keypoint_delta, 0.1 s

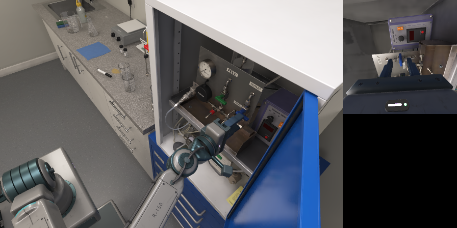R 202 489 415, 78 0 63, 0 100 0, 40. Camera 1732, 0 74 68, 100 0 0

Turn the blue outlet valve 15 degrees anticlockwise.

R522500517500500500500500500
